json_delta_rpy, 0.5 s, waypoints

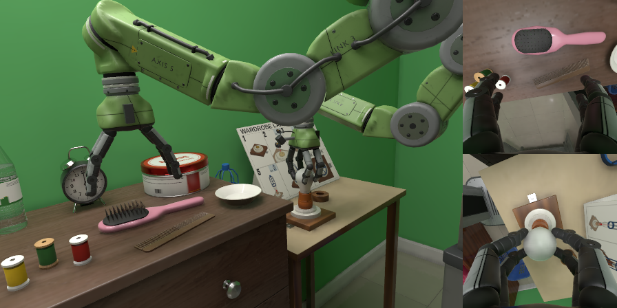R 451 -72 135, -1 0 -100, 100 -6 -1, 35, tips 19 -25 146, 18 26 146, -18 28 146, -18 -27 146. L 308 433 267, 0 0 -100, 0 -100 0, 126, tips 18 74 147, 18 -74 147, -18 -74 147, -18 74 147. Base. Camera -263 511 419, 88 -43 -22, -45 -89 -7

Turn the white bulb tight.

{"right": {"position": {"x": 1.5, "y": -0.5, "z": 0.2}, "rotation": {"roll": 0.1, "pitch": -0.4, "yaw": -26.0}, "grip": 0.16, "thumb": {"thumb_x": -0.5, "thumb_y": 13.9, "thumb_z": -4.4}, "index": {"index_x": 0.0, "index_y": -18.5, "index_z": -5.7}, "middle": {"middle_x": 0.0, "middle_y": -19.6, "middle_z": -5.8}, "ring": {"ring_x": 0.0, "ring_y": 19.7, "ring_z": -6.1}}, "left": {"position": {"x": 0.1, "y": 0.1, "z": -0.1}}, "base": {"forward": 0.0, "left": -0.1, "turn_left": 0.0}}
